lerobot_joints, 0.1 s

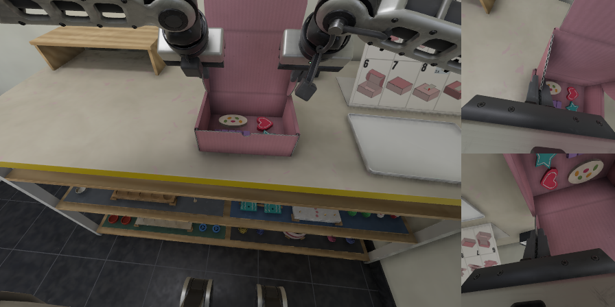R joints 92 34 -80 108 -122 89 72, 534 -106 162, 63 -1 -78, 1 100 0, 2. L joints 111 34 -102 108 68 -75 80, 533 106 162, 63 1 -78, 1 -100 0, 2. Torso joints 354. Base. Head 5 50. Camera 117 7 373, 64 6 -77, 9 -100 0
{"right_j1.pos": 92.3, "right_j2.pos": 33.9, "right_j3.pos": -80.1, "right_j4.pos": 107.5, "right_j5.pos": -122.2, "right_j6.pos": 88.8, "right_j7.pos": 72.1, "right_grip.pos": 2, "left_j1.pos": 110.8, "left_j2.pos": 33.7, "left_j3.pos": -102.3, "left_j4.pos": 108.0, "left_j5.pos": 67.7, "left_j6.pos": -74.7, "left_j7.pos": 79.7, "left_grip.pos": 2, "t1.pos": 354.5, "forward.pos": 0.0, "left.pos": 0.0, "turn_left.pos": 0.0, "pan.pos": 5.0, "tilt.pos": 50.0}

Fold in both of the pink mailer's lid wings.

{"right_j1.pos": 90.8, "right_j2.pos": 34.6, "right_j3.pos": -82.8, "right_j4.pos": 114.3, "right_j5.pos": -131.8, "right_j6.pos": 89.6, "right_j7.pos": 80.3, "right_grip.pos": 0, "left_j1.pos": 110.2, "left_j2.pos": 33.5, "left_j3.pos": -104.4, "left_j4.pos": 114.6, "left_j5.pos": 57.4, "left_j6.pos": -76.8, "left_j7.pos": 90.5, "left_grip.pos": 0, "t1.pos": 354.4, "forward.pos": 0.1, "left.pos": 0.0, "turn_left.pos": 0.0, "pan.pos": 5.2, "tilt.pos": 49.8}
